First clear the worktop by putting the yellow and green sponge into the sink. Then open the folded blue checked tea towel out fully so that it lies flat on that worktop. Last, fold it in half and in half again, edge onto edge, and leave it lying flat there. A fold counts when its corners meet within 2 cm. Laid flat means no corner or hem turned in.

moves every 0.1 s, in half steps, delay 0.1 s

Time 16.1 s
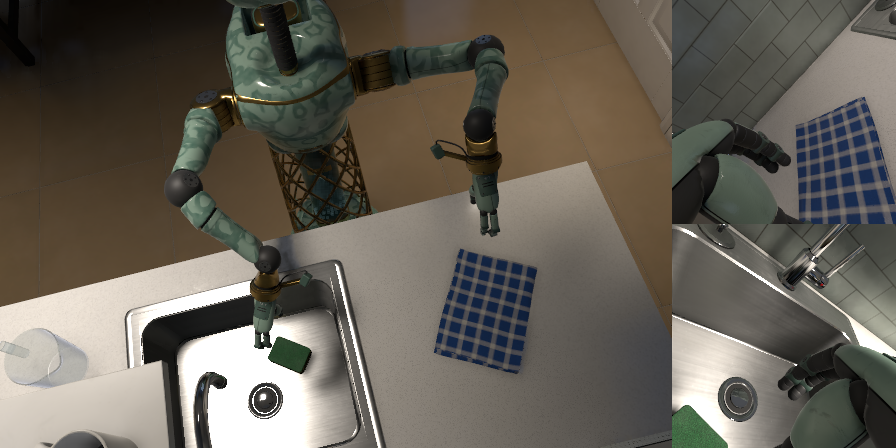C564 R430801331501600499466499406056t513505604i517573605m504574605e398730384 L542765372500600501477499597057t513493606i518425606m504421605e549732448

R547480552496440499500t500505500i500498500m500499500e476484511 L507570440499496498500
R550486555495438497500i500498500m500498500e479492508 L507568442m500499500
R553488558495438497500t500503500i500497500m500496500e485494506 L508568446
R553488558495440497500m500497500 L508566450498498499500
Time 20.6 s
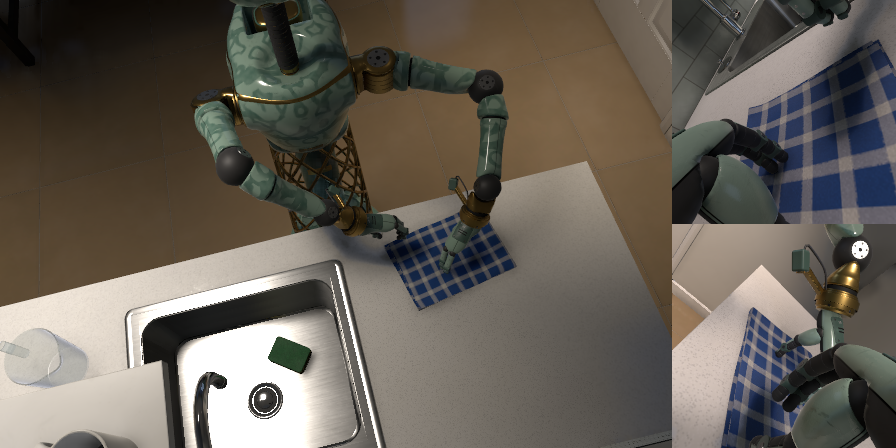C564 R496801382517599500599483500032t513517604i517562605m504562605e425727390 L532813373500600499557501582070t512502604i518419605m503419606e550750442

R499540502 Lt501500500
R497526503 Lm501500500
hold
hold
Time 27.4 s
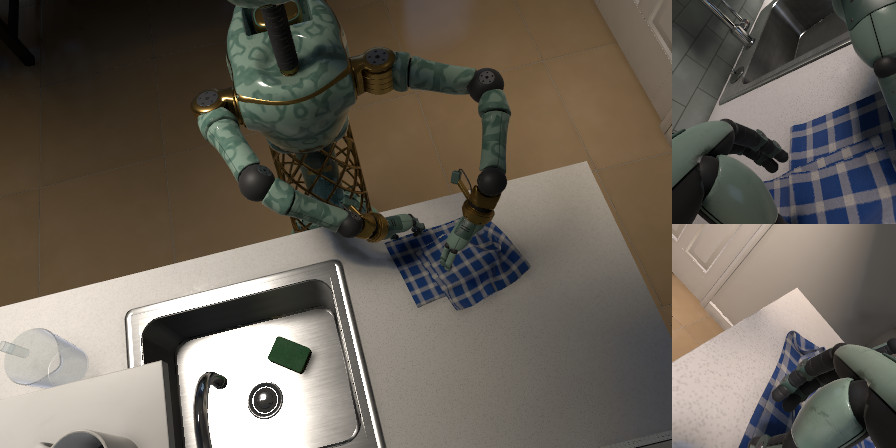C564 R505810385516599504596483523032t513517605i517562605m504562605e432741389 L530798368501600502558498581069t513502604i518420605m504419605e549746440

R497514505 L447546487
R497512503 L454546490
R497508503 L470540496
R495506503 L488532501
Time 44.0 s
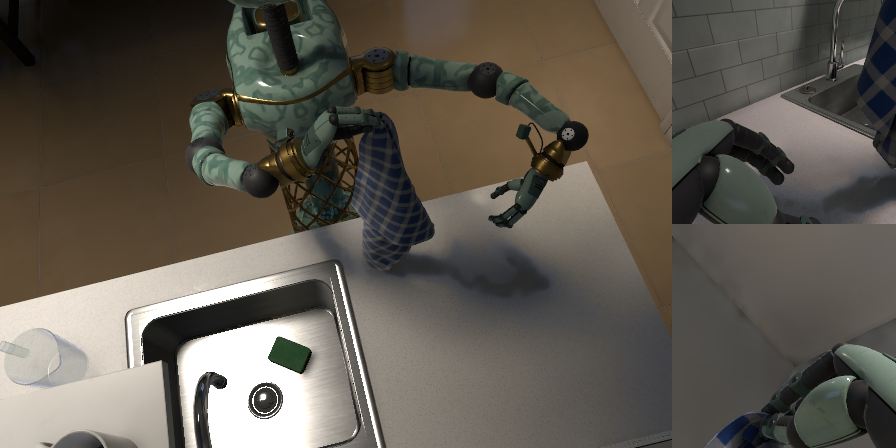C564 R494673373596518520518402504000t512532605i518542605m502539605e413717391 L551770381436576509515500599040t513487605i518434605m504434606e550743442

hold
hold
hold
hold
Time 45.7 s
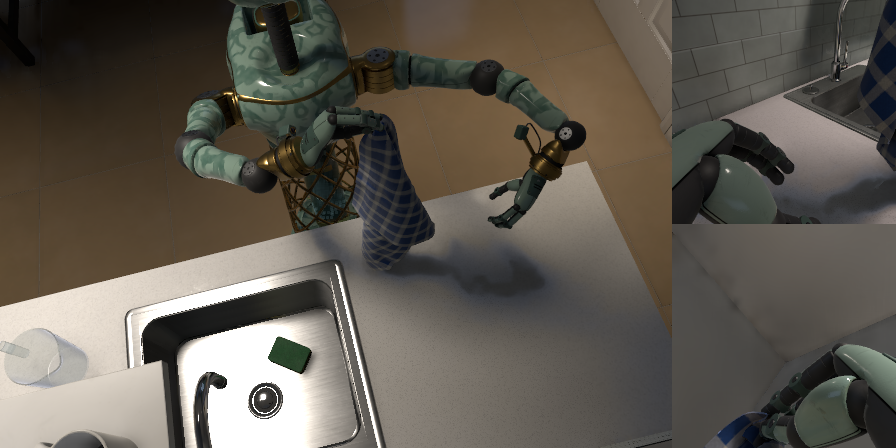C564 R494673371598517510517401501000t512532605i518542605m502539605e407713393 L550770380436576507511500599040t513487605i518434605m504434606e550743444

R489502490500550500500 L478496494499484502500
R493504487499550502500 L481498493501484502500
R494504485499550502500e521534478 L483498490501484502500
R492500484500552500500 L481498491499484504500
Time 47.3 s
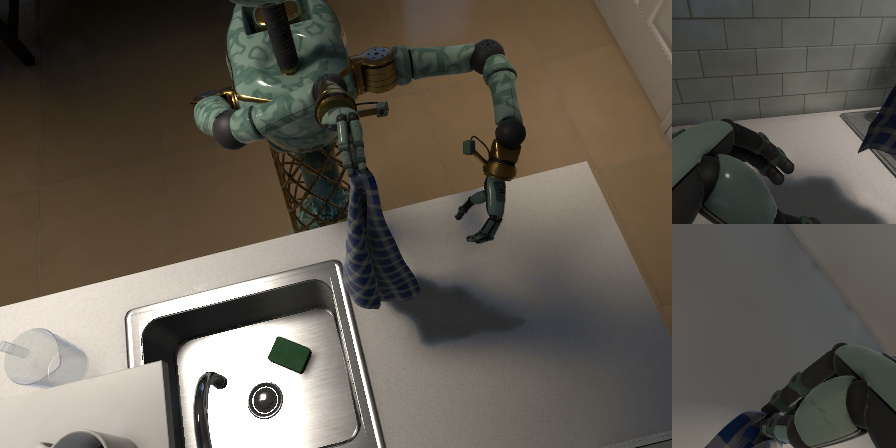C564 R487672352511518402503402482000t512533605i518542606m502539605e429711402 L535768369435571473462501593040t513487605i518434605m504434606e552745458

R492502500500504500500
hold
L492498502
hold
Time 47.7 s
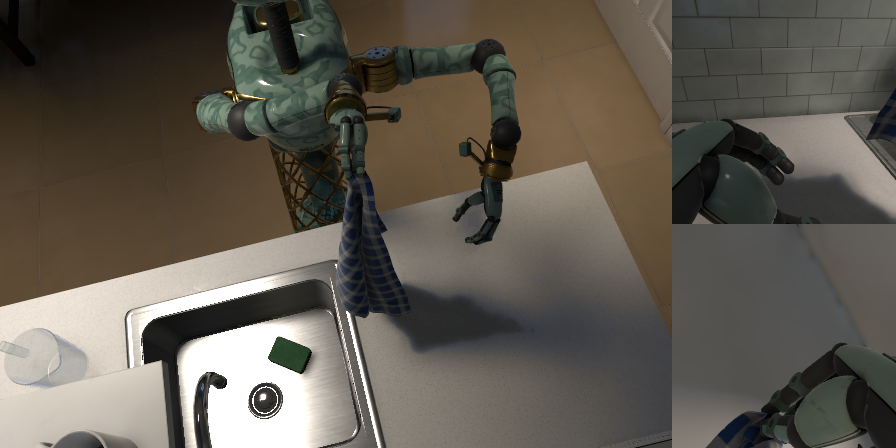C564 R487672351502518402501402482000t512533605i518542606m502539605e433711405 L534768369435571472460500592040t513487605i518434605m504434606e552745458

hold
R498500507
hold
L500498500
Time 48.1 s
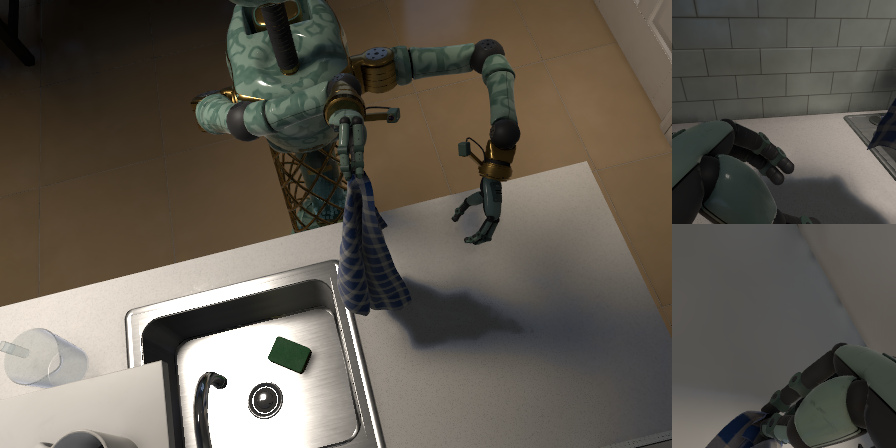C564 R487672352503518402501402482000t512533605i518542606m502539605e433711405 L534767369435571472460500592040t513487605i518434605m504434606e552745458

hold
hold
hold
hold
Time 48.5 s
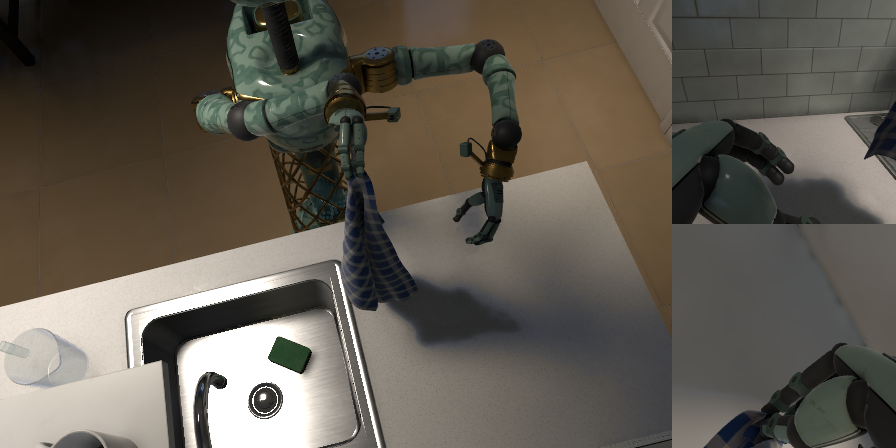C564 R487672351503518402501402482000t512533605i518542606m502539605e433711405 L534767368435571472460500592040t513487605i518434605m504434606e552745457

hold
hold
hold
hold
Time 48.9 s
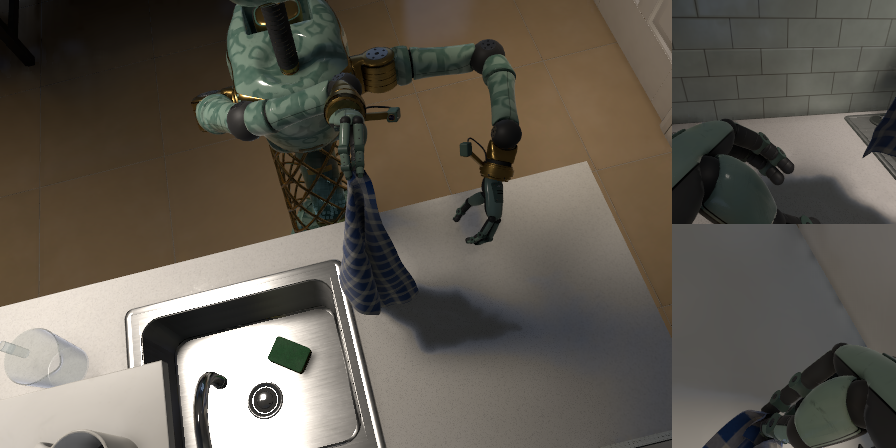C564 R487672351503518402501402482000t512533605i518542606m502539605e433711405 L534767368435571472460500592040t513487605i518434605m504434606e552745458

hold
hold
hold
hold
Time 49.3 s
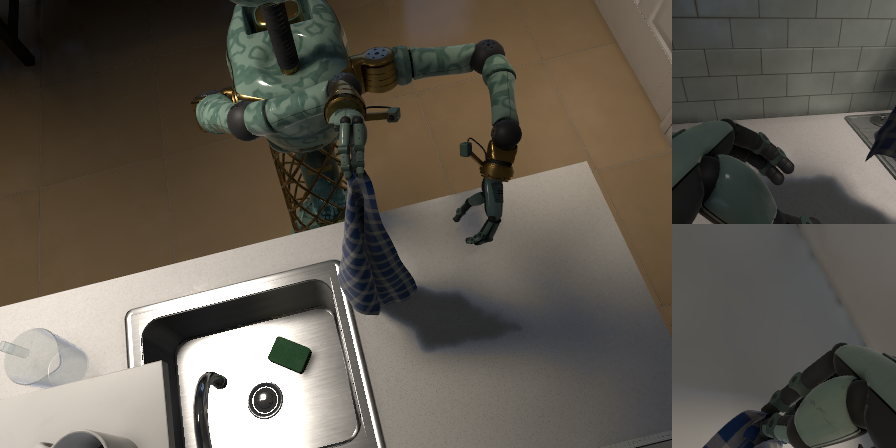C564 R487672351503518402501402482000t512533605i518542606m502539605e433711405 L534767368435571472460500592040t513487605i518434605m504434606e552745458

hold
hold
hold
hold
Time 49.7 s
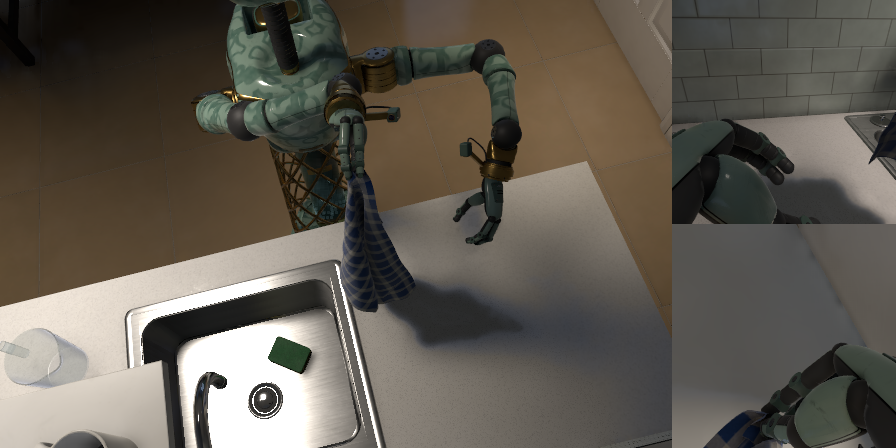C564 R487672351503518402501402482000t512533605i518542606m502539605e433711405 L534767368435571472460500592040t513487605i518434605m504434606e552745458

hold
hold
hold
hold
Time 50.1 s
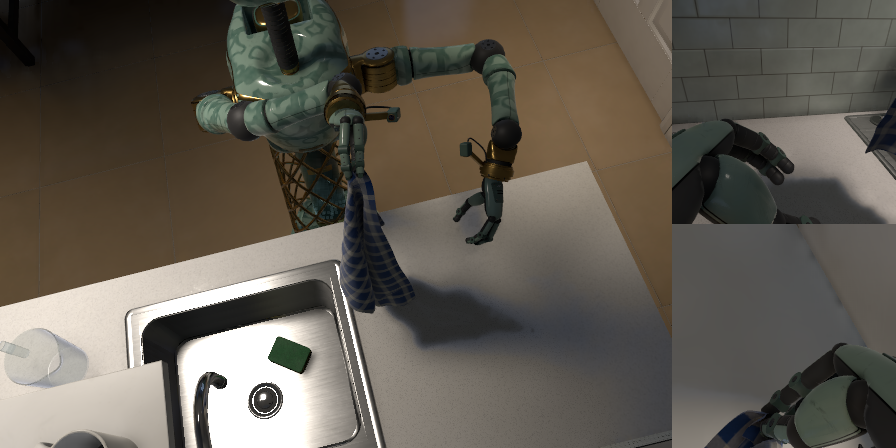C564 R487672351503518402501402482000t512533605i518542606m502539605e433711405 L534767368435571472460500592040t513487605i518434605m504434606e552745458

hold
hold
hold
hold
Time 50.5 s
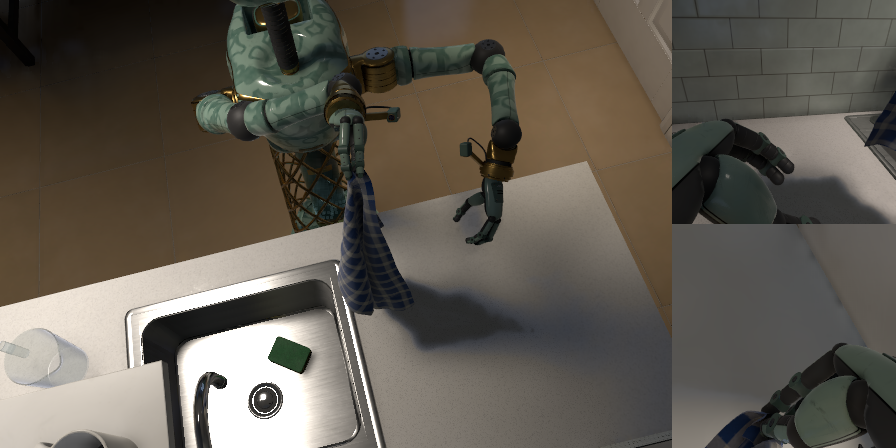C564 R487672351503518402501402482000t512533605i518542606m502539605e433711405 L534767368435571472460500592040t513487605i518434605m504434606e552745458

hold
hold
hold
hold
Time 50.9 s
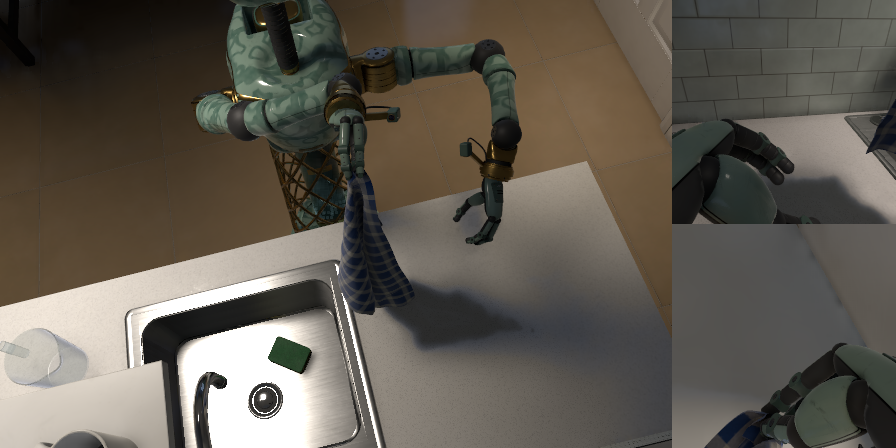C564 R487672351503518402501402482000t512533605i518542606m502539605e433711405 L534767368435571472460500592040t513487605i518434605m504434606e552745458

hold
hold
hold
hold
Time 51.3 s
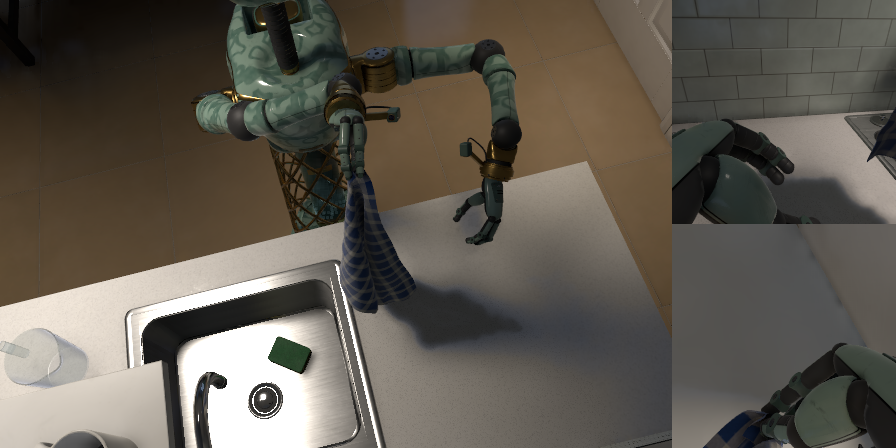C564 R487672351503518402501402482000t512533605i518542606m502539605e433711405 L534767368435571472460500592040t513487605i518434605m504434606e552745458

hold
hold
L491500498
L466508466500502500500
L440518431e494494423
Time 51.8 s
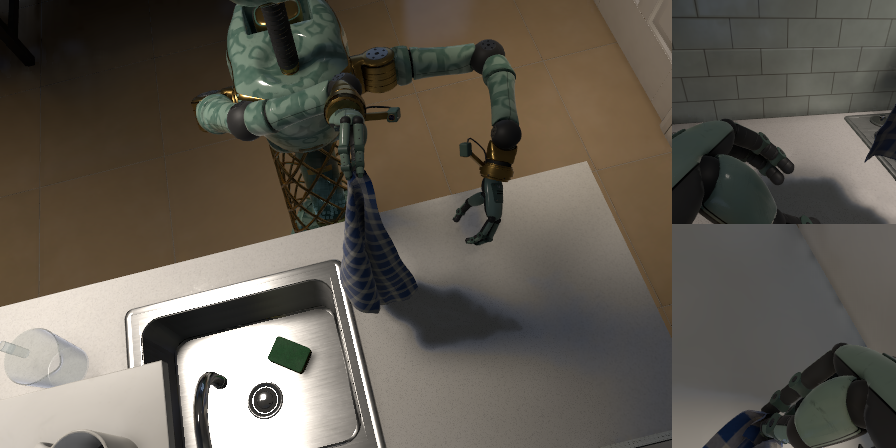C564 R487672351503518402501402482000t512533605i518542606m502539605e433711405 L534767368435571472460500592040t513487605i518434605m504434606e552745457

L427522414500502500500
L425522412500504500500
L429522426
L435520441498502499500
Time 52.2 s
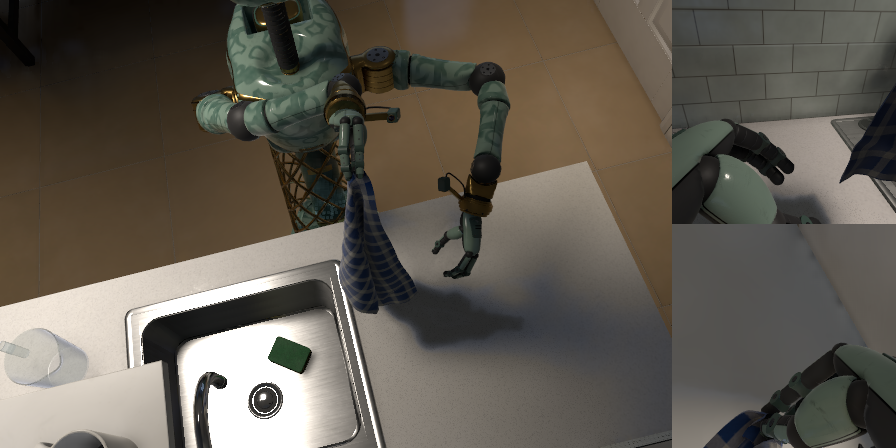C564 R486672351503518402501402482000t512533605i518542606m502539605e433711405 L520772350434571474463499593040t513487605i518434605m504434606e549743439

L445518463
L456518481
R495500505 L460516488
L460516490
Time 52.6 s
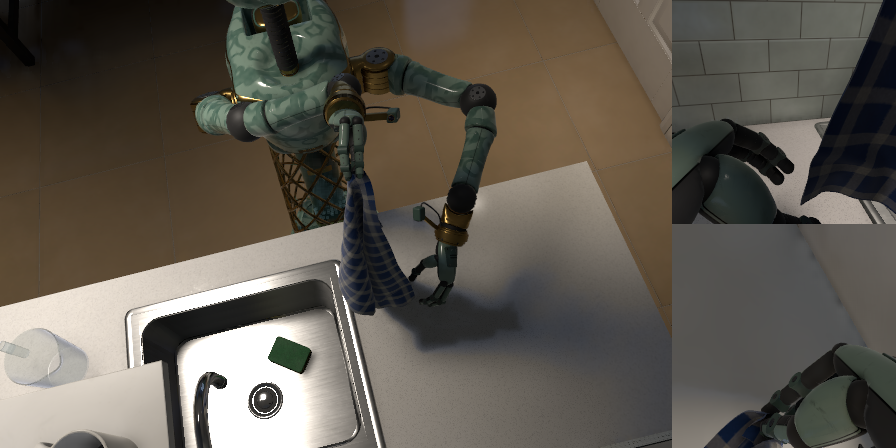C564 R486672351503518402501402482000t512533605i518542606m502539605e433711405 L509776340434571474464500593040t513487605i518434605m504434606e543742427

L472510495
hold
R495502503
hold
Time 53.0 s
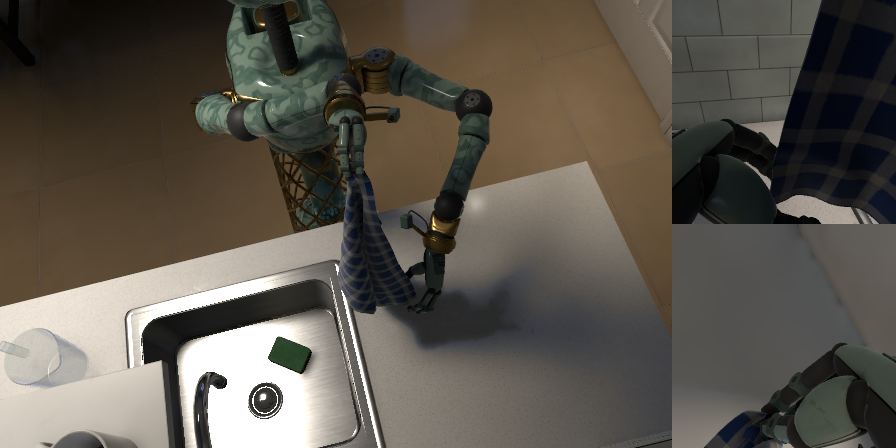C564 R486672351503518402501402482000t512533605i518542606m502539605e433711405 L504779338434571474464500593040t513487605i518434605m504434606e541741424

hold
hold
hold
L493500504
